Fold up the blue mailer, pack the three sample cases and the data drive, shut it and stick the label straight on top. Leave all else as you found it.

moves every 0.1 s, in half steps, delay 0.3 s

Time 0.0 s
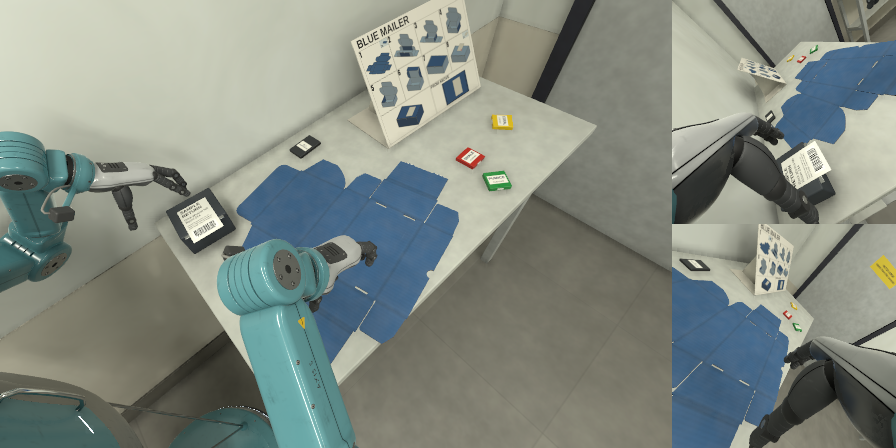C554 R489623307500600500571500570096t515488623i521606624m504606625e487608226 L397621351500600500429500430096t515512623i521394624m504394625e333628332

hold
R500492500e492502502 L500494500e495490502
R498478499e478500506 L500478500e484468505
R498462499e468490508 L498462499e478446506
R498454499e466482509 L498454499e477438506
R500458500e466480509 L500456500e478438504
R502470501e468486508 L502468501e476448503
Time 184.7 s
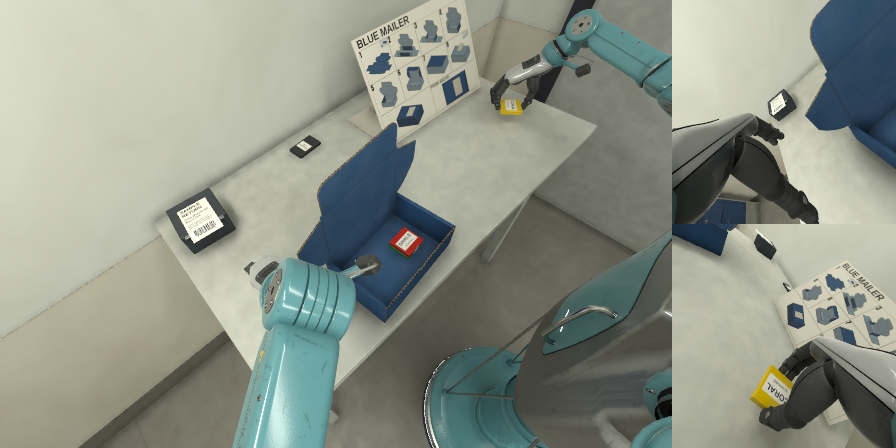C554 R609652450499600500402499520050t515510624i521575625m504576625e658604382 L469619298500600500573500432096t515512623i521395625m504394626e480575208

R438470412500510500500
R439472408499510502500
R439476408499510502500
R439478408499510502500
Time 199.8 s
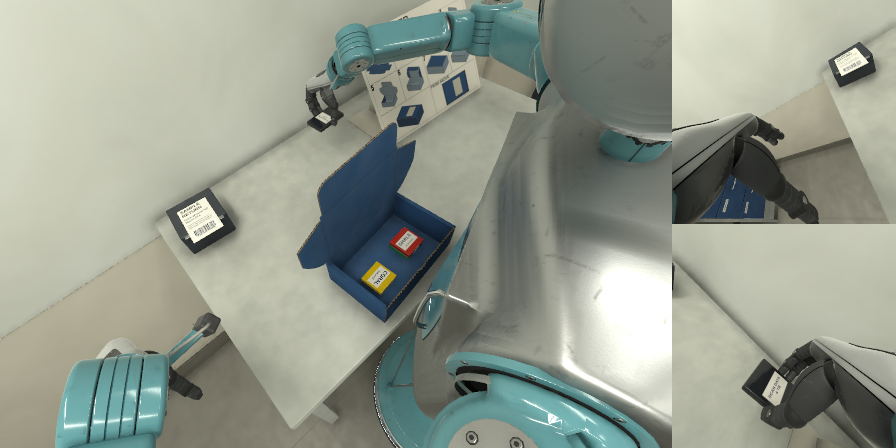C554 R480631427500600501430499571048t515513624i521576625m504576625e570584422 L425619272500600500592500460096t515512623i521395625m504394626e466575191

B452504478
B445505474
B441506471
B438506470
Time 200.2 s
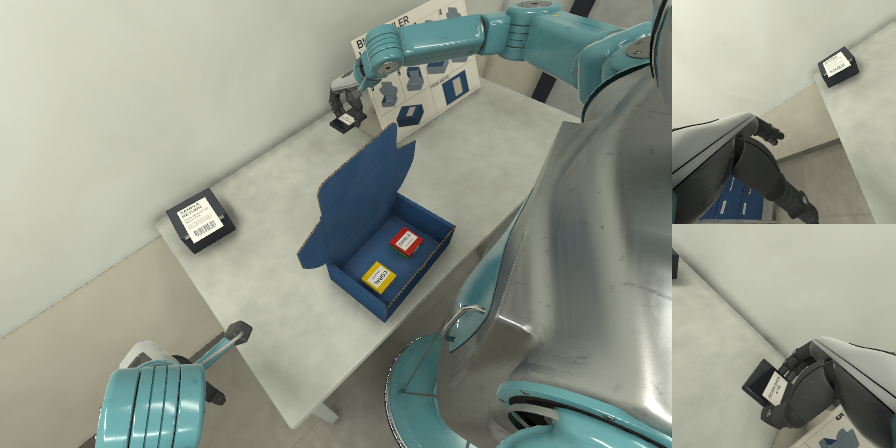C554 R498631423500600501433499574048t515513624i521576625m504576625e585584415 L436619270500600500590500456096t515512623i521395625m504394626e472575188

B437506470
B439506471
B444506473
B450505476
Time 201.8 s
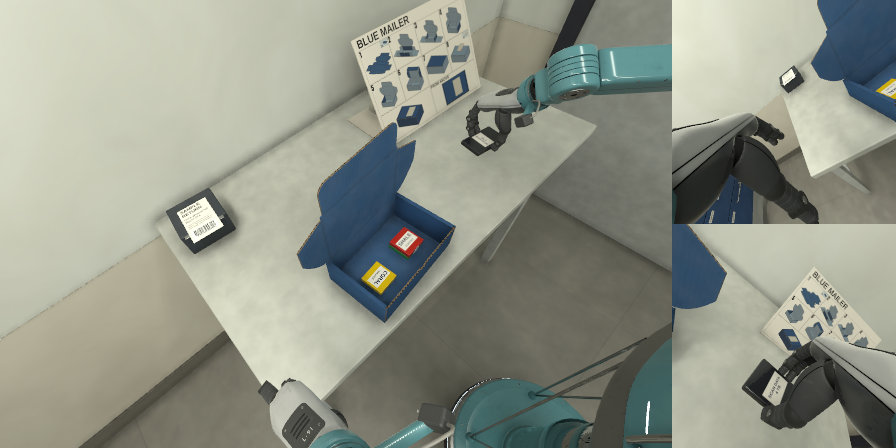C554 R571631395500600501449499586048t515513624i521576625m504576625e658584368 L481619257500600500579500439096t515512623i521395625m504394626e501575169

R434476408500490500500
R435484406500490500500
R438492405500490500500e429506493
R439496406500490500500e424506489
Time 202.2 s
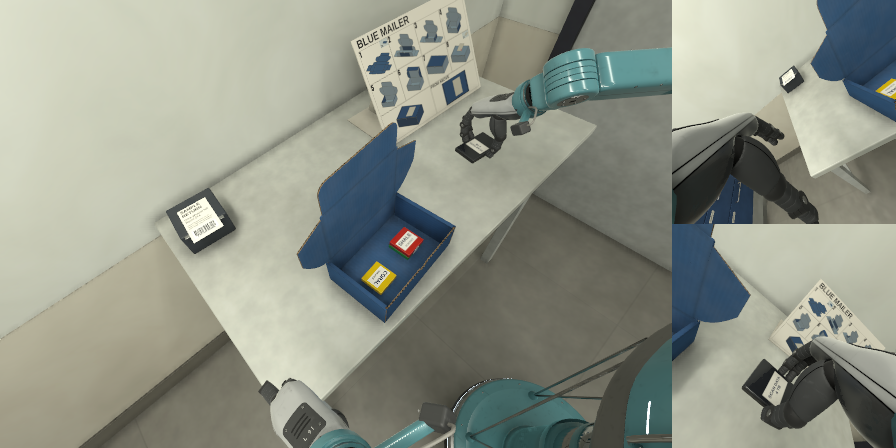C554 R564628385500600501446499584048t515513624i521576625m504576625e653585368 L481619257500600500579500439096t515512623i521395625m504394626e501575169

R437500407500492500500e420510484
R434504408498490499500e417512478
R433506409498490499500e416512470
R431508413500490500500e417510464
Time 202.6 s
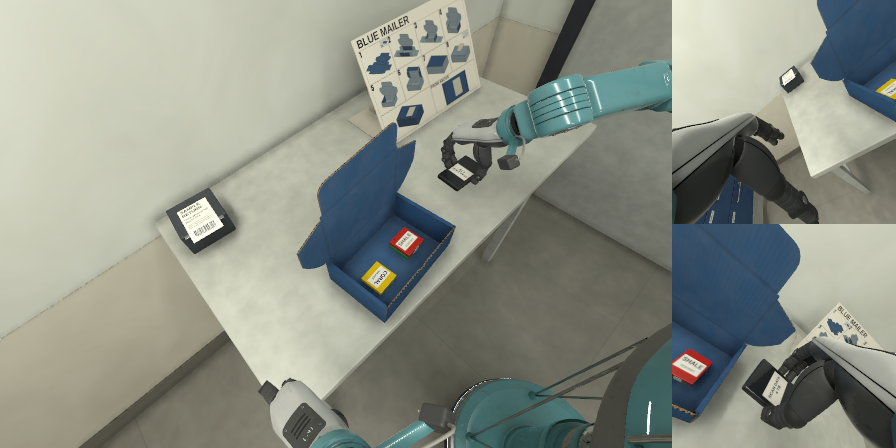C554 R550627365500600501440499580048t515513624i521576625m504576625e638587367 L481619257500600500579500439096t515512623i521395625m504394626e501575169

R428514415499490502500e418510458
R423518420499490502500e419510452
R418522428500490500500e421508444
R411526438500490500500e424506439
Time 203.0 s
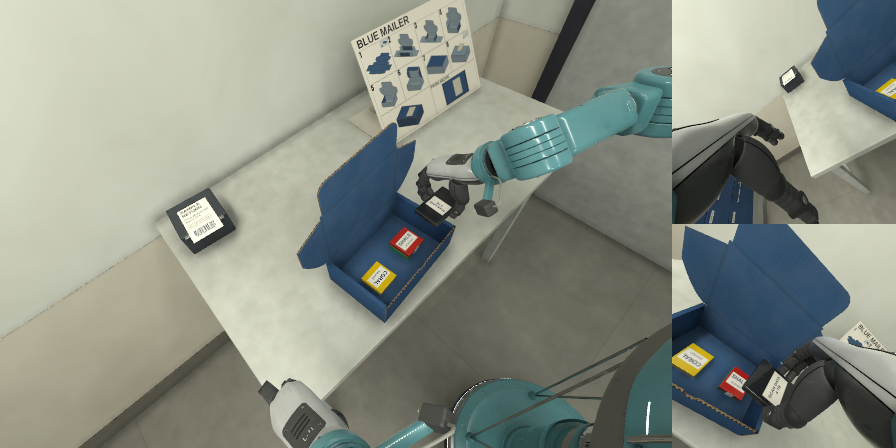C554 R535628345500600500434500575048t515513624i521576625m504576625e619590361 L481619257499600500579500439096t515512623i521395625m504394626e501575169

R405532453501490503500e429504434
R408540468501492503500e438504434
R442554485e465514451
R480572496499498502500e493530476
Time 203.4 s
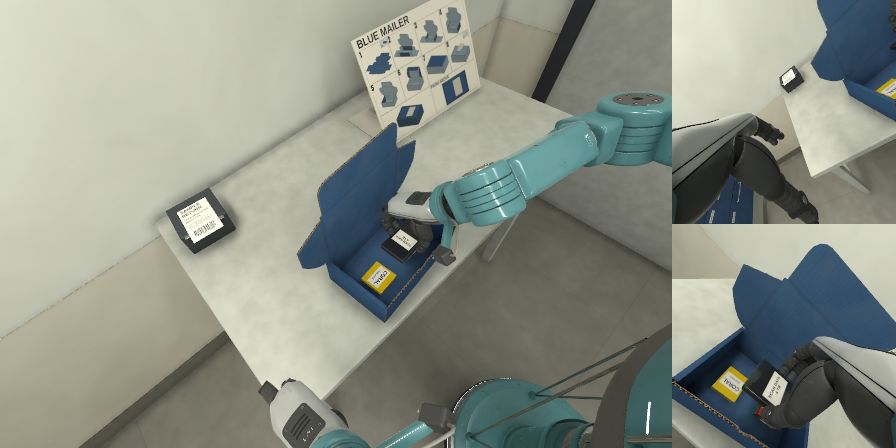C554 R517634331500600500429500570048t515513624i521576625m504576625e601591349 L481619257500600500579500439096t515512623i521395625m504394626e501575169

R498584504e506538485
R503588504e507540483
R500570500e505530482
R501550498
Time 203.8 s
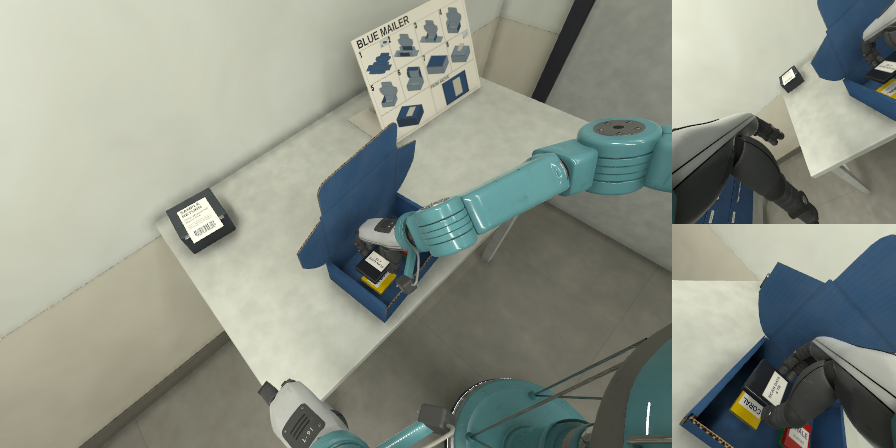C554 R506647328500600500427500568048t515513624i521576625m504576625e593594338 L481619257500600500579500439096t515512623i521395625m504394626e501575169

R502530501
R501520503
hold
R500502500
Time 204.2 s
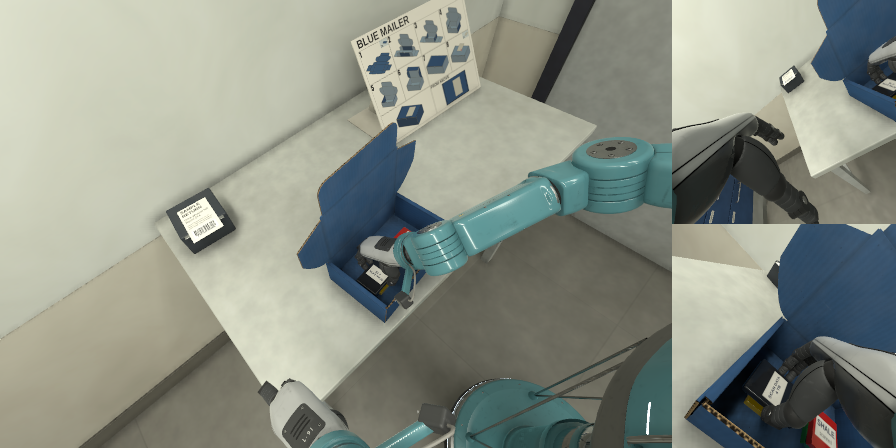C554 R506660328500600500427500568048t515513624i521576625m504576625e594601335 L481619257500600500579500439096t515512623i521395625m504394626e501575169

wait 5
R501502503
hold
hold
R500502500
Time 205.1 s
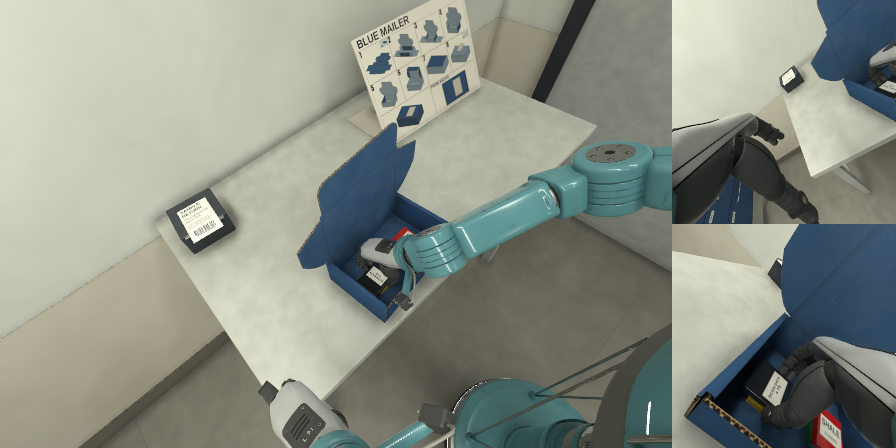C554 R506662328499600500427500568048t515513624i521576625m504576625e594602334 L481619257500600500579500439096t515512623i521395625m504394626e501575169

Rt501517498i500489498m500494499
Rt500506500i500496500m500498500
Rt500499500i500501500m500501500
Rt500499500i500501500m500501500
Rt500499500i500502500m500502500
Rt500498500i500502500m500502500
Rt500495500i500507500m500507500
Rt500494500i500508500m500508500
Rt500497500
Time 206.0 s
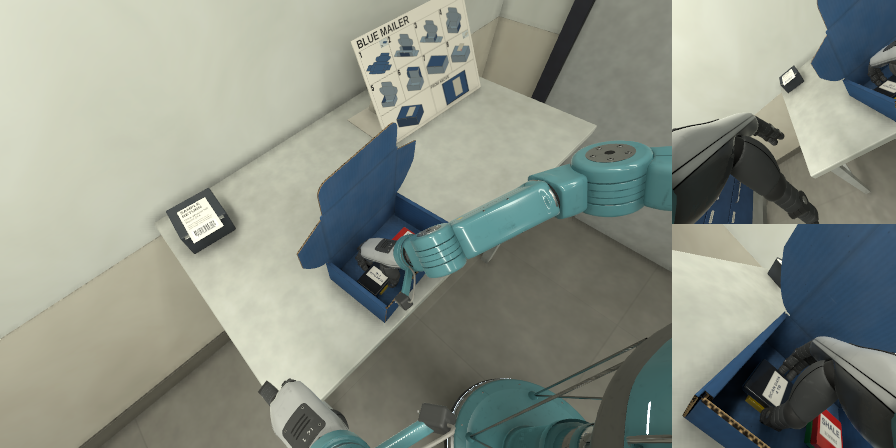C554 R506662328500600500427500568053t515510624i521578625m504579625e594602334 L481619257500600500579500439096t515512623i521395625m504394626e501575169

Rt501500500
hold
Rt500501500
Rt500501500
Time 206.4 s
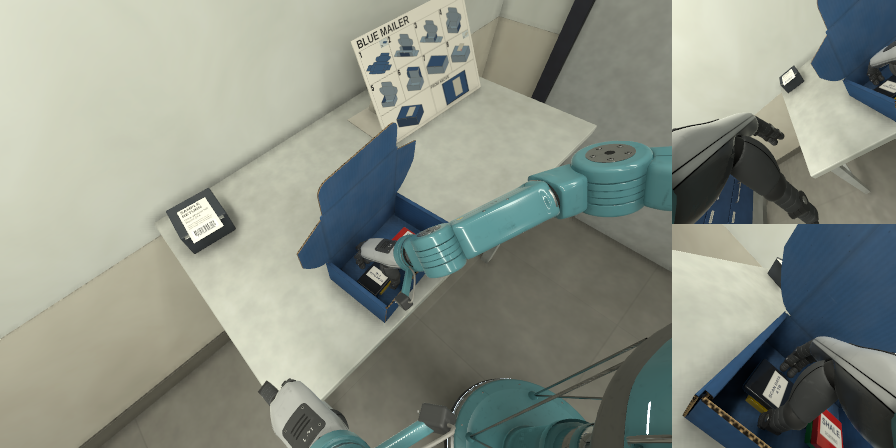C554 R506662328500600500427500568066t515506624i521586625m504587625e594602334 L481619257500600500579500439096t515512623i521395625m504394626e501575169

hold
R500492500
R500458500
R500420500
R500400500e495454527
R500402500
R499430502
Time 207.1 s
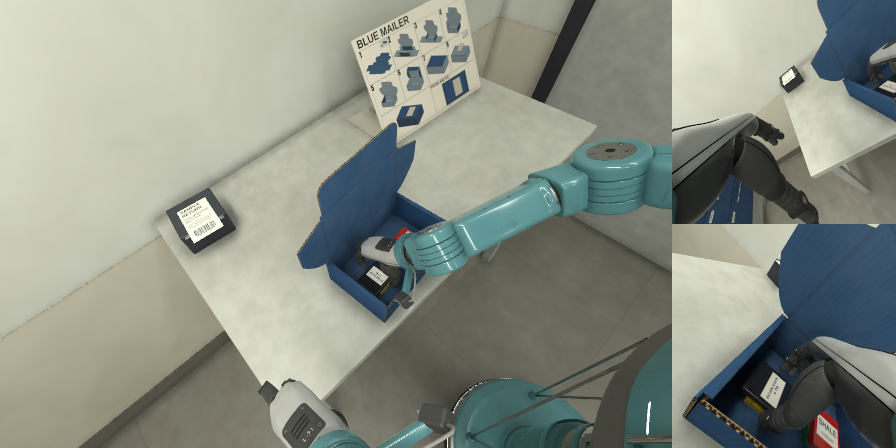C554 R506659328499600500427500568065t515507624i521586625m504587625e594601335 L481619257500600500579500439096t515512623i521395625m504394626e501575169

R500464500
R500486500
hold
hold
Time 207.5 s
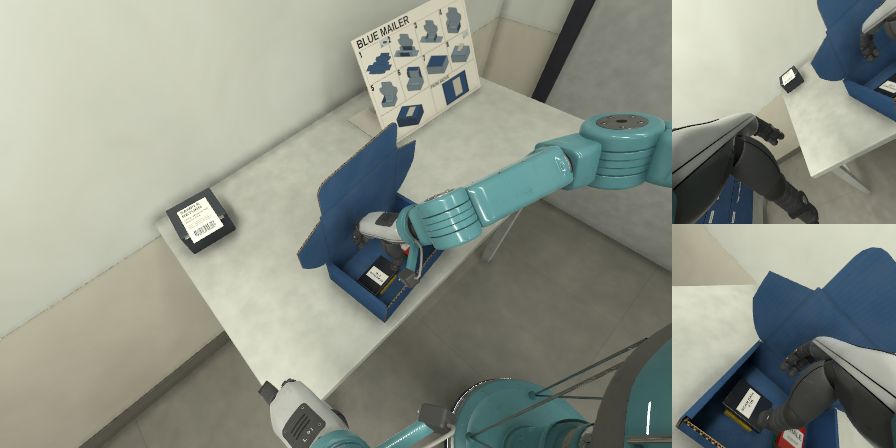C554 R506639328499600500427499568065t515507624i521586625m504587625e593592340 L481619257500600500579500439096t515512623i521395625m504394626e501575169

hold
Re500510496
Re503530486
Re503546477
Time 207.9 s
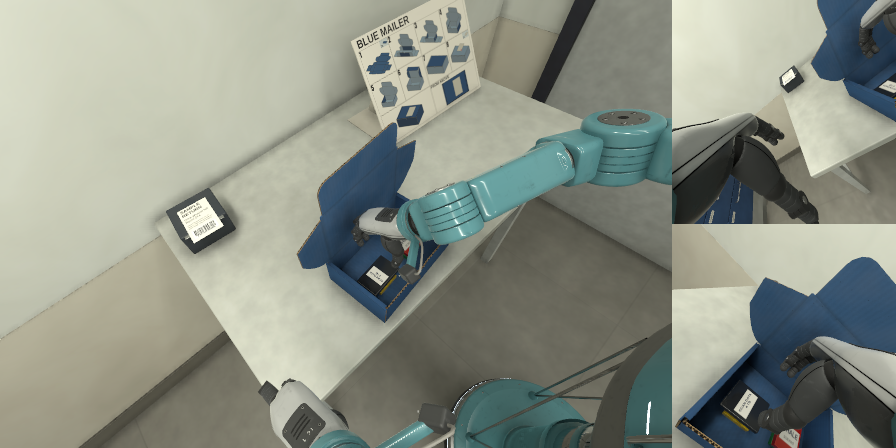C554 R506638328499600500427500568065t515507624i521586625m504587625e593591340 L481619257500600500579500439096t515512623i521395625m504394626e501575169

Re505550471
Re502548467
Re502544462
Re502538462
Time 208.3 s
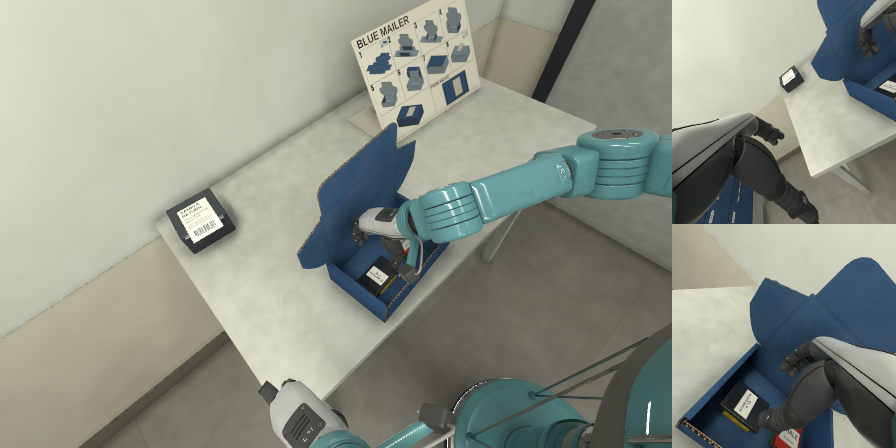C554 R506638328500600500427500568065t515507624i521586625m504587625e594597337 L481619257500600500579500439096t515512623i521395625m504394626e501575169

hold
hold
hold
R512456507504500502500t500504500i500496500m501496500e504482527 L511510533514502483500t500497501i500504501m500504500
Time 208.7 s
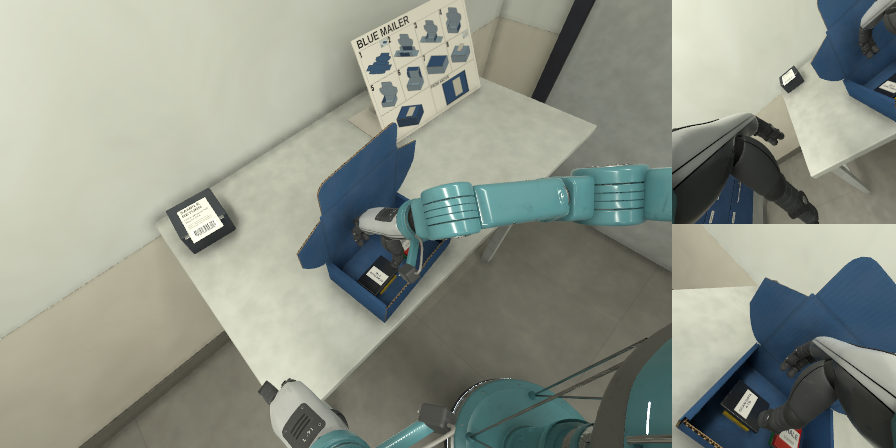C554 R506638328500600499427500568065t515507624i521586625m504587625e594606330 L481619257500600500579500439096t515512623i521395625m504394626e501575169

R527410513506500506500t500509500i500491500m501490500e508470545 L523520567527504462500t500491501i500510501m500509500
R532392517507500508500t500512500i500488500m500488500e507466542 L527524581532504454500t500489501i500511500m500511500
R528392520505500507500t500511500i500488500m500488500e502460535 L525526580534504455500t500488500i500508499m500511500
R521388520506500506500t500510500i500495500m500495500e497438539 L525528580534502455500t500489500i500508499m500512500
